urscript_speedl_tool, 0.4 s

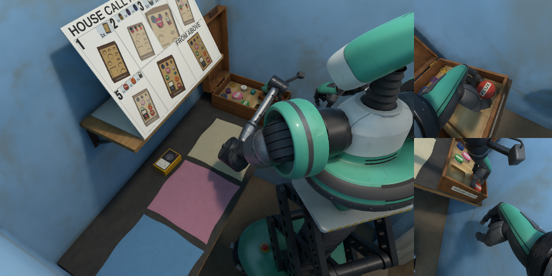R 458 792 850, 12 99 8, -56 0 83, 11, tips 15 28 125, 15 66 126, 6 43 74, -10 40 66, -21 39 60. L 301 846 967, 31 94 11, 27 3 -96, 30, tips 15 -16 124, 15 -77 126, 6 -45 63, -10 -42 56, -22 -42 51. Base. Camera 912, -2 76 65, 100 3 0

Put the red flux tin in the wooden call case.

speedl(in_tool([0.000, 0.000, 0.000, 0.00, 0.00, 0.00]), a=5) # right
rq_move(225) # right
set_thumb([0.000, 0.000, 0.000]) # right
set_index([0.000, 0.000, 0.000]) # right
set_middle([0.000, 0.000, 0.000]) # right
set_ring([0.000, 0.000, 0.000]) # right
set_little([0.000, 0.000, 0.000]) # right
speedl(in_tool([-0.006, 0.000, 0.018, 0.00, 0.00, 0.00]), a=5) # left
rq_move(217) # left
set_thumb([0.000, 0.000, 0.000]) # left
set_index([0.000, 0.000, 0.000]) # left
set_middle([0.000, 0.000, 0.000]) # left
set_ring([0.000, 0.000, 0.000]) # left
set_little([0.000, 0.000, 0.000]) # left
set_base([0.000, 0.000, 0.000])
